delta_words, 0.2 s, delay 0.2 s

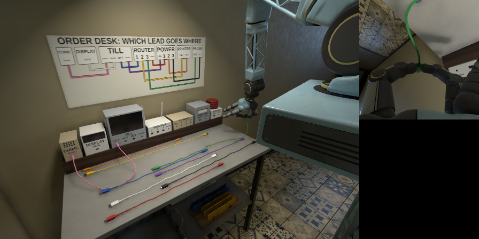R 428 443 1043, 7 87 48, -98 -4 21, 8, tips 0 -17 157, 30 131 151, 0 14 159, -30 126 155. Base. Camera 1366, -1 40 92, 100 2 0

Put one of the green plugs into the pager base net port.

R left 33 down 2 near 2 ccw 17 close 8t500516490i500500499m500475483r500499501 B500500500
